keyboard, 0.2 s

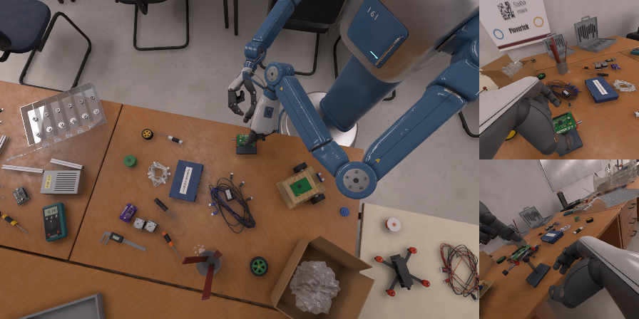R 33 1136 542, 30 50 -81, -94 0 -35, 40, tips 21 36 176, 34 97 178, 9 97 178, -15 57 94, -31 55 84. L 27 1003 383, -37 93 -2, 0 2 100, 52, tips 21 -16 176, 21 -117 178, 9 -62 106, -14 -57 94, -30 -56 84. Camera 1977, 0 97 25, 100 0 0

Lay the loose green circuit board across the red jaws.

L> r21 w18
